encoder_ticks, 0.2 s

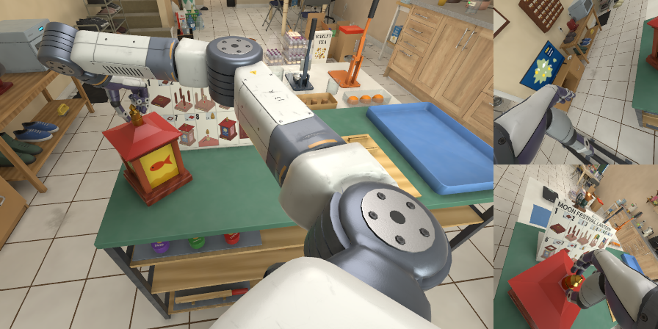R joints 98 33 -93 65 60 -105 103, 680 -347 269, -1 0 -100, 20 -98 0, 34, tips 15 23 124, 24 71 125, 7 72 125, -10 40 63, -22 39 58. L joints 81 25 -68 101 50 -96 65, 594 53 273, 0 0 -100, -100 0 0, 96, tips 15 12 123, 21 -106 124, 4 -106 125, -13 -107 122, -28 -104 102. Torso joints 725. Base. Head -54 44. Camera 99 -66 620, 42 -58 -69, -81 -58 0
3158,2429,986,2783,2727,856,3225,34,15,23,124,24,71,125,7,72,125,-10,40,63,-22,39,58,2973,2331,1274,3192,2616,958,2792,96,15,12,123,21,-106,124,4,-106,125,-13,-107,122,-28,-104,102,725,0,0,2048,1431,2549

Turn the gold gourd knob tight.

3165,2509,982,2901,2716,971,3074,34,15,23,124,24,71,125,7,72,125,-10,40,65,-21,39,59,2972,2331,1272,3193,2614,958,2794,96,15,12,123,21,-106,124,4,-106,125,-13,-107,122,-28,-104,102,726,0,0,2048,1431,2549
